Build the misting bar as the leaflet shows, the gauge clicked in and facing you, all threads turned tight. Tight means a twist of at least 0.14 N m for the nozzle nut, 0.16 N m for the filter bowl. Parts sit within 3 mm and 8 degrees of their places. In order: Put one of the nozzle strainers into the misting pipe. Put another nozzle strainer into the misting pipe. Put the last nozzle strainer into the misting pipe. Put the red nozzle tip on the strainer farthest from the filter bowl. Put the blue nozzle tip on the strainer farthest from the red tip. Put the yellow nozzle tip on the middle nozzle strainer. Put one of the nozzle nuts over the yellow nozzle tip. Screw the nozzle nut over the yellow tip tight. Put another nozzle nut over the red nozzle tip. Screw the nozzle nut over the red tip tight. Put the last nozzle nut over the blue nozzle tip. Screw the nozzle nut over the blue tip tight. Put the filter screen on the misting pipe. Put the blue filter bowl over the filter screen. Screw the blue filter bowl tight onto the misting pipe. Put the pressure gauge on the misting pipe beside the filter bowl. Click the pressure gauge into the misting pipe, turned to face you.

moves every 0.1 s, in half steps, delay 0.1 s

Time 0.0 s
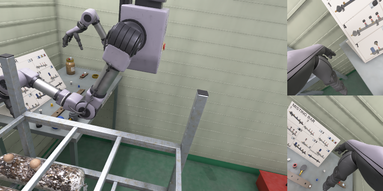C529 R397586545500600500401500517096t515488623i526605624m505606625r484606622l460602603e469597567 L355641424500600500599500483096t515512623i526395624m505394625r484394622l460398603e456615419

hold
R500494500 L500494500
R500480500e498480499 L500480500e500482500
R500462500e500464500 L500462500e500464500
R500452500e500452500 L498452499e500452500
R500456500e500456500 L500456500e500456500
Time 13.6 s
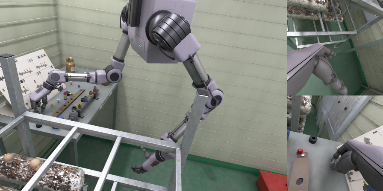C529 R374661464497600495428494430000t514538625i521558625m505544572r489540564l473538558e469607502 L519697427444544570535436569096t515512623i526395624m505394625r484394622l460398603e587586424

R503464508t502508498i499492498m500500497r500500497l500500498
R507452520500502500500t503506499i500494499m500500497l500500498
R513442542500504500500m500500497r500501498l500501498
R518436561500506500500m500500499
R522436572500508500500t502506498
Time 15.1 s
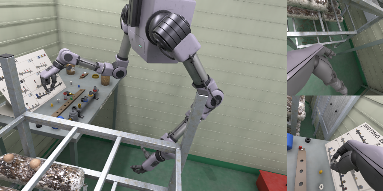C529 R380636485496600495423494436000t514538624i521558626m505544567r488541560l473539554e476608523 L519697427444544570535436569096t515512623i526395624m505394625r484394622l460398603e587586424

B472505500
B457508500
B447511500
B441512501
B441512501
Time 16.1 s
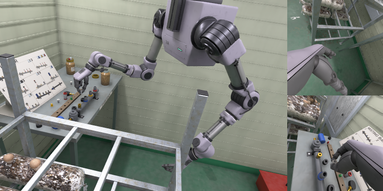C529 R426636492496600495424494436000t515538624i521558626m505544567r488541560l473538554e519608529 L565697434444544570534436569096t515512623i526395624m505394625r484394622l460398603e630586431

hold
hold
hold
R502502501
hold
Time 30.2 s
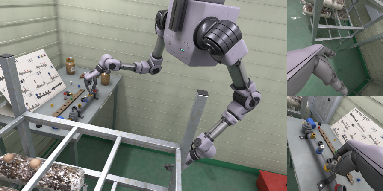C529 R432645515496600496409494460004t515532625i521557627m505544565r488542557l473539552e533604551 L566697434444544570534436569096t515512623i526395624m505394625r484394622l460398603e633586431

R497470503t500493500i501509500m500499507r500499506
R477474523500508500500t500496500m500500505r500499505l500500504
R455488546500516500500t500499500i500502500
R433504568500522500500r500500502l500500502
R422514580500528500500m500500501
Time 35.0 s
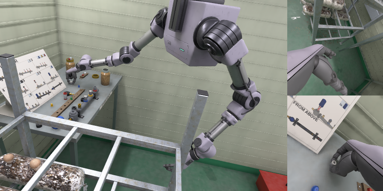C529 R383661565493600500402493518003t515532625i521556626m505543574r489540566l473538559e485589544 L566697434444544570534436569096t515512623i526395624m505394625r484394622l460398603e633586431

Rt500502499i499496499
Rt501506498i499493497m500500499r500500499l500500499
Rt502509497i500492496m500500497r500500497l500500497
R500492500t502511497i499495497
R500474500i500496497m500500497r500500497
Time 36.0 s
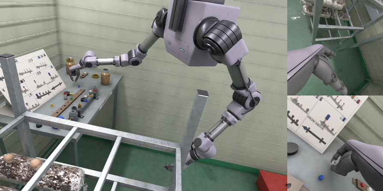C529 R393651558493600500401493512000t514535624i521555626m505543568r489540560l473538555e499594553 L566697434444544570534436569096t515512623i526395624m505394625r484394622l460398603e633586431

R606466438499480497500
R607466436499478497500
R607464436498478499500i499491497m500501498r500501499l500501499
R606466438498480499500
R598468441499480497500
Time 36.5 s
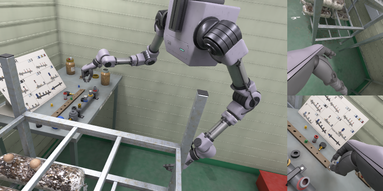C529 R421642542493600499400493494000t515535624i521555626m505544565r488542558l473539553e525595567 L566697434444544570534436569096t515512623i526395624m505394625r484394622l460398603e633586431

R577482454499484497500
R546506473499490497500
R520518489
R506512496
hold
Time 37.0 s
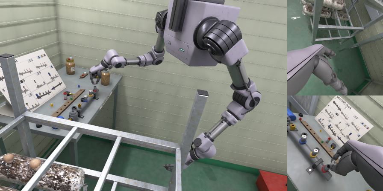C529 R435641534495600498401494484000t515535624i521554626m505544564r488542558l472539552e537594570 L566697434444544570534436569096t515512623i526395624m505394625r484394622l460398603e633586431

hold
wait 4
R500502500
R500504500
R500506500
R500508500
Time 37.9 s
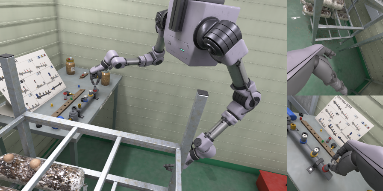C529 R435641534495600498401495484000t515535624i521554626m505544564r488542558l472539552e537594570 L566697434444544570534436569096t515512623i526395624m505394625r484394622l460398603e633586431

R500508500
R500506500
R500506500
hold
R500498500
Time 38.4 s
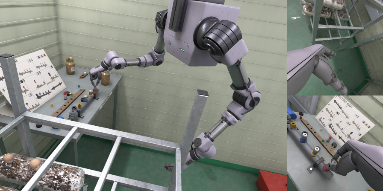C529 R435643534495600498401495484000t515535624i521554626m505544564r488542558l472539552e538595569 L566697434444544570534436569096t515512623i526395624m505394625r484394622l460398603e633586431

hold
hold
hold
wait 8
R500496500
R500494500
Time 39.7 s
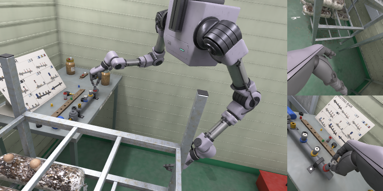C529 R435643534495600498401494484000t515535624i521554626m505544564r488542558l472539552e538595569 L566697434444544570534436569096t515512623i526395624m505394625r484394622l460398603e633586431

R503496499
R503502499
R503504499
R500506500
hold
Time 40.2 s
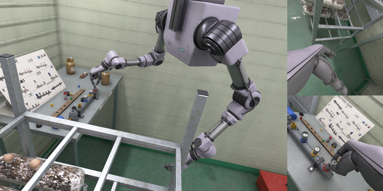C529 R435643533495600498401495484000t515535624i521554626m505544564r488542558l472539552e538595569 L566697434444544570534436569096t515512623i526395624m505394625r484394622l460398603e633586431

R500504500
hold
R500502500
hold
R500502500
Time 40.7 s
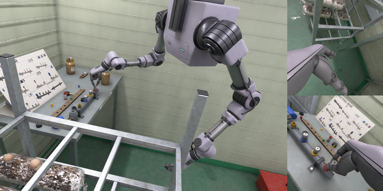C529 R435644534495600498401495484000t515535624i521554626m505544564r488542558l472539552e538595569 L566697434444544570534436569096t515512623i526395624m505394625r484394622l460398603e633586431

hold
R500502500
R500502500
R500504500
R500500500
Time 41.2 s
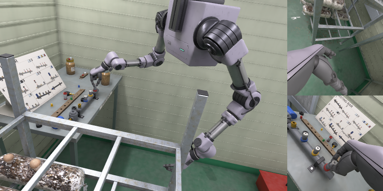C529 R435644534495600498401494484000t515535624i521554626m505544564r488542558l472539552e538595568 L566697434444544570534436569096t515512623i526395624m505394625r484394622l460398603e633586431

hold
hold
hold
hold
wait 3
R502502501
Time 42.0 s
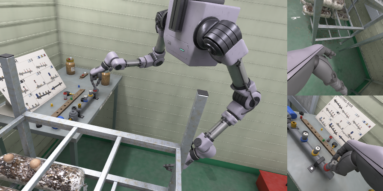C529 R435644534495600498401494484000t515535624i521554626m505544564r488542558l472539552e538595568 L566697434444544570534436569096t515512623i526395624m505394625r484394622l460398603e633586431

hold
R502504501
hold
R502506501
hold
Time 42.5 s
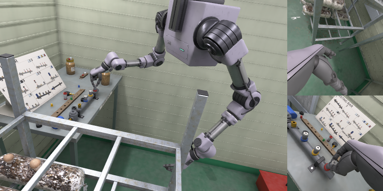C529 R435644534495600498401494484000t515535624i521555626m505544564r488542558l472539552e539595568 L566697434444544570534436569096t515512623i526395624m505394625r484394622l460398603e633586431

hold
R500500500
hold
hold
hold
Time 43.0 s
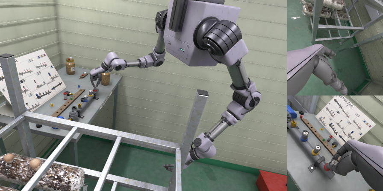C529 R435645534495600498401494484000t515535624i521555626m505544564r488542558l472539552e539596568 L566697434444544570534436569096t515512623i526395624m505394625r484394622l460398603e633586431

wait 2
Rt501503499i499495498
Rt500501500i500499500
Rt500499500i500501500
hold
Rt500499500i500501500
Rt500499500
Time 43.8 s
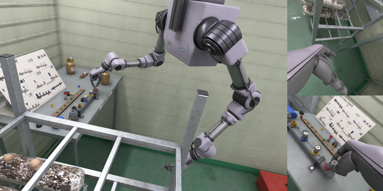C529 R435645534495600498401494484002t514533624i521557626m505544564r488542558l472539552e539596568 L566697434444544570534436569096t515512623i526395624m505394625r484394622l460398603e633586431

Rt500495500i500504500
R500496500t501492500i501509499m500499504r500499504l500499503
R500484500t501494500i501508499m500499507r500499505l500499504
R498470495t500498500i500505499m500499507r500499506l500499505
R485472472498498499500t500501500i500501500m500500506r500499505l500499504
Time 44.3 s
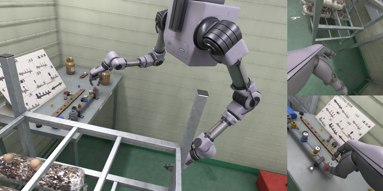C529 R436643534495600498401495484013t515527624i522565626m505543569r489541562l473538556e538595569 L566697434444544570534436569096t515512623i526395624m505394625r484394622l460398603e633586431

R472482443494498498500
R458496413493496497500l500500502
R451504398491496496500r500500501l500500501
R449510392491496496500m500500501
R445510391491496496500
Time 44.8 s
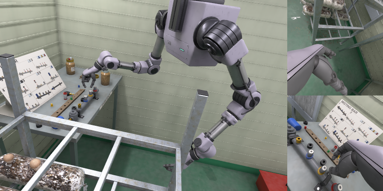C529 R426640515497600492402496482011t515528624i522565626m505543574r489540566l473538559e530605550 L566697435443544570534436569096t515512623i526395624m505394625r484394622l460398603e633586431

R447510394492496494500
R447510392492496494500
R447510392493496497500
R447510392493496497500
R447510394491496496500
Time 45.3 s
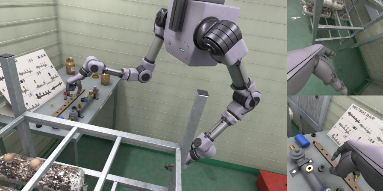C529 R413643486502599484402499478011t515528624i522565626m505543574r489540566l473538559e515608517 L566697434443544570534436569096t515512623i526395624m505394625r484394622l460398603e633586431

R447510394491496496500
R448510394491496496500
R450512395491496496500
R455524410493498497500
R464538431494498498500
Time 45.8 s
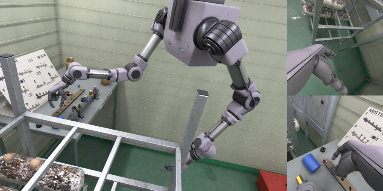C529 R399646458507597477403501474011t515528624i522565626m505543574r489540566l473538559e499598497 L566697434443544570534436569096t515512623i526395624m505394625r484394622l460398603e633586431

R480546464
R493542491
R499530502
hold
hold
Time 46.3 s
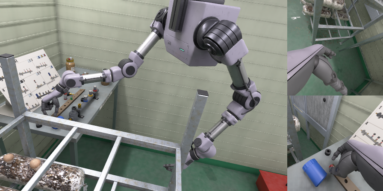C529 R396655451508597475404502473011t515528624i522565626m505543574r489540566l473538559e491592491 L566697434444544570534436569096t515512623i526395624m505394625r484394622l460398603e633586431

hold
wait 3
R499514502
R496528505
R497534503
R497530501
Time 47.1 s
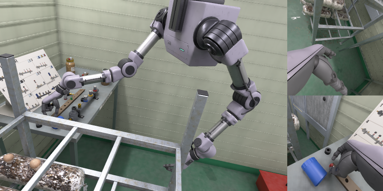C529 R395658451508597475404502474011t515528624i522565626m505543574r489540566l473538559e490591492 L566697434444544570534436569096t515512623i526395624m505394625r484394622l460398603e633586431

R500520500
hold
hold
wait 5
Rt500502500i500498500
Rt500505500i500495500
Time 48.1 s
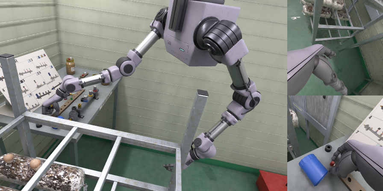C529 R395662451508597475404501474011t515528624i522565626m505543574r489540566l473538559e488589491 L566697434444544570534436569096t515512623i526395624m505394625r484394622l460398603e633586431

Rt500505500i500495500
Rt500505500i500494500
Rt500505500i500494500
Rt500505500i500494500
Rt500503499i500496499
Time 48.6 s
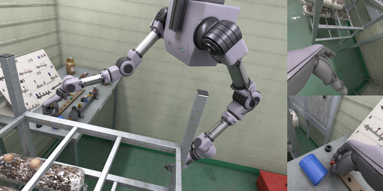C529 R395662451508597475404501474003t515533625i521559626m505543574r489540566l473538559e488589491 L566697434444544570534436569096t515512623i526395624m505394625r484394622l460398603e633586431

Rt501507497i500493496m500500498r500500498l500500498
R502500501m500500497r500500497
R502486501t501510497i499491497m500500497l500500497
R502470505m500500497r500500497
R512464524500490500500t502510498i499490498m500500497r500500497l500500498
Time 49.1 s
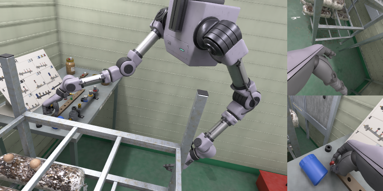C529 R395661451508597475404501474000t515535624i521557625m505543572r489540563l473538557e489590492 L566697434444544570534436569096t515512623i526395624m505394625r484394622l460398603e633586431

R522466550500478500500t502511497i499489496m500500497l500500498
R535472577500466500500t503511497m500500497r500500497l500500498
R544474594498460499500
R549476600498456499500m500500497r500501497l500501498
R552476606498452499500
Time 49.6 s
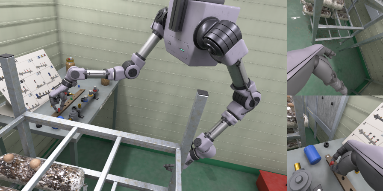C529 R402653466512597477411501454000t514535624i521556626m505543567r489540559l473538554e496598505 L566697434444544570534436569096t515512623i526395624m505394625r484394622l460398603e633586431

R550476605501452498500m500500497r500501498l500501498
R548476604501454498500
R549476602499454497500
R551478603499454497500m500501499r500501499l500501499
R550476605499454497500
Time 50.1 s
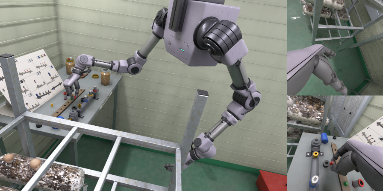C529 R415647493520597485437501422000t514535624i521556626m505543564r488541557l473539552e499600533 L566697434444544570534436569096t515512623i526395624m505394625r484394622l460398603e633586431

R550476605499456497500
R550476605499456497500
R548476604499456497500
R546478597499458497500
R540482586500462500500
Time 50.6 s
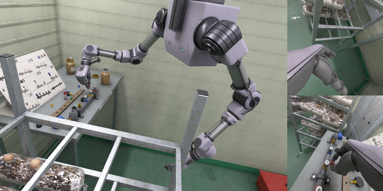C529 R429640520525597494472501404000t514535624i521556626m505544563r488542556l472540551e500592559 L566697434444544570534436569096t515512623i526395624m505394625r484394622l460398603e633586431

R527502556500474500500
R512520529499488497500
R503520508499496497500t503508498i499493497r500501500
R501508503t503505499i499495499m500500501r500500501l500500501
Rt503506499m500500502r500499502l500500502
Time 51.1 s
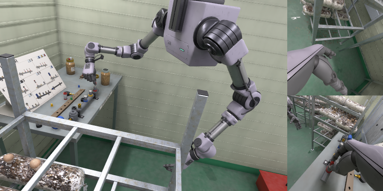C529 R435641533526597499492501400000t514535624i521556626m505544563r488542556l472540551e501587566 L566697434444544570534436569096t515512623i526395624m505394625r484394622l460398603e633586431

Ri499494498m500500503r500499503l500499502
Rm500500503l500499502
hold
hold
hold
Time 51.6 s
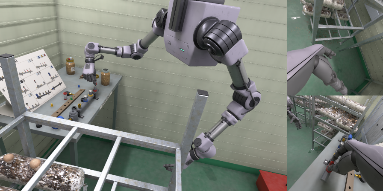C529 R435641533526597499492501400001t516535625i521556626m505544567r488542559l473539554e501587566 L566697434444544570534436569096t515512623i526395624m505394625r484394622l460398603e633586431

R498502499
R496506498
R496508498
R496506500
R497506501
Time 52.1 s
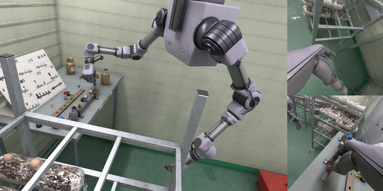C529 R434643532526596499492501400001t516535625i521556626m505544567r488542559l473539554e500587565 L566697434444544570534436569096t515512623i526395624m505394625r484394622l460398603e633586431

R497506501
hold
R500502500
R500504500
hold
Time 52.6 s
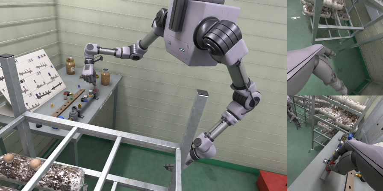C529 R434644533526597499492501400001t516535625i521556626m505544567r488542559l473539554e500588564 L566697434444544570534436569096t515512623i526395624m505394625r484394622l460398603e633586431

hold
R500502500
Rt500506498r500499501
hold
R500502500
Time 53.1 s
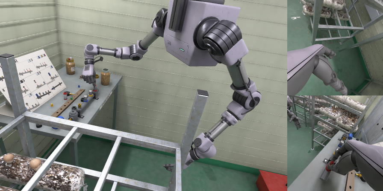C529 R434644533526597499492501400001t515535625i521556626m505544567r488541559l473539554e500588564 L566697434444544570534436569096t515512623i526395624m505394625r484394622l460398603e633586431

hold
hold
hold
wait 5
Rt502506498i499495498
Rt501503499i500498499
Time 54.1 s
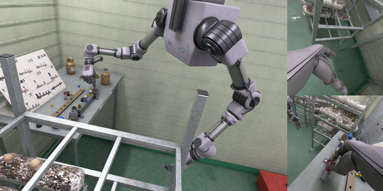C529 R434645533526597499492501400001t514535625i521556626m505544567r488541560l473539554e500588563 L566697434444544570534436569096t515512623i526395624m505394625r484394622l460398603e633586431

Rt500499500i500500501
Ri500501500
Rt500499500
Rt500499500i500501499
Rt500498500i500502500
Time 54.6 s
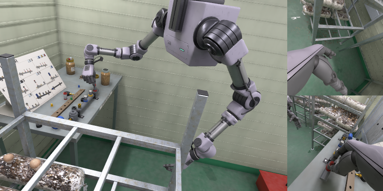C529 R434645533526597499492501400003t514533625i521558626m505544567r488541560l473539554e500588563 L566697434444544570534436569096t515512623i526395624m505394625r484394622l460398603e633586431

Rt500495500i500506500m500500501r500500501
R500498500t501492500i501508500m500499504r500499503l500499503
R500482500i501508500m500499505r500499504l500499504
R497470503500504500500m500500505r500499504l500499504
R472478521502522505500t500499500m500500503r500500503
